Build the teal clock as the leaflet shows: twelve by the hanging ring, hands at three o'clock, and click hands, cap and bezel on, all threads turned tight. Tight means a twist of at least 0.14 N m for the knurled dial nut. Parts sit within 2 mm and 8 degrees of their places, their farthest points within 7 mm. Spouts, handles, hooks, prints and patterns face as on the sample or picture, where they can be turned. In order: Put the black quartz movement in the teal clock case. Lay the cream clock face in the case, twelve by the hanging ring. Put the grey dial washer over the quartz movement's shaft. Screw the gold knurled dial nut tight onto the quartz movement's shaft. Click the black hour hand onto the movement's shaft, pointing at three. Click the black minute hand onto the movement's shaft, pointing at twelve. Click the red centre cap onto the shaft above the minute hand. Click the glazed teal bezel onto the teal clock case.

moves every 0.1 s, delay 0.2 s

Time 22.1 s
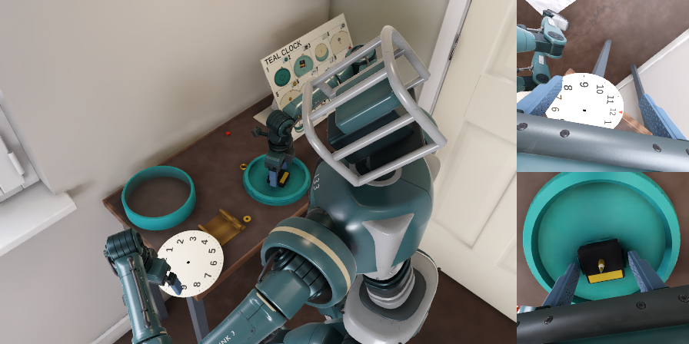C547 R516771498500600500542500591070e576694537 L437759395511599512406507532110e463719323

L502508504501507501500
hold
L500500500
hold
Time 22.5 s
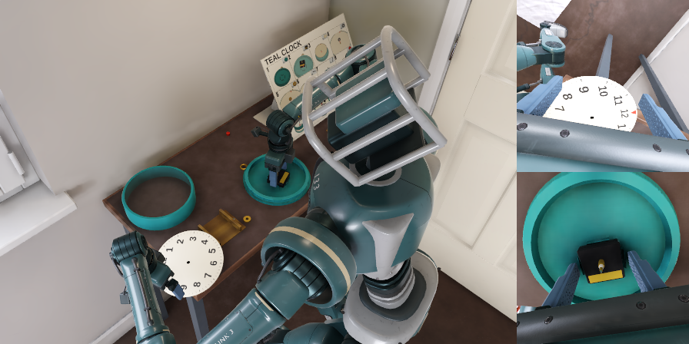C547 R516771498500600500542500591070e576694537 L438766399513598512414505551110e463723325

hold
R500492500
R499482500500501500540
R496473496500503500500
R492470491501507499500
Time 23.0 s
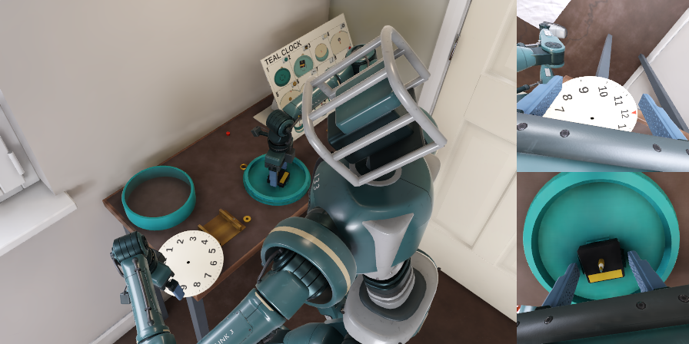C547 R516770498500600500542500591070e576694537 L438766399512598512414504551110e463723325

R485478485502513499500
R481490480502517499500
R479496478502519499500e464494489
R479498477502519499500
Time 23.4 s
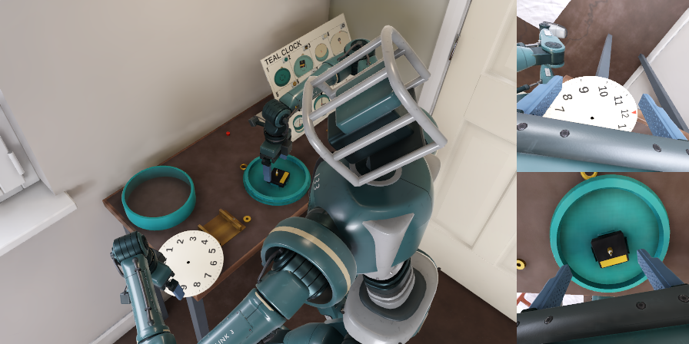C547 R512758494500600501552499586098e572689536 L438766399512598512414504551110e463723325

R479498477502519499500
R480498477502519499500
R479498478502519500500
R479498478502519500500
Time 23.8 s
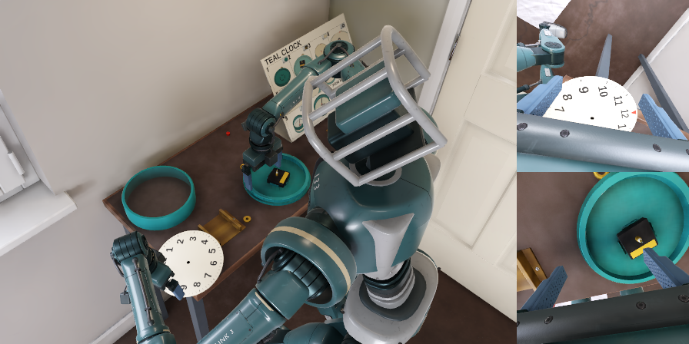C547 R503757484503600504574495567110e556688531 L438766399512598512414504551110e463723325

R479498478502519500500
R479498477502519500500
R479498477503518500500
R479498477503518500500
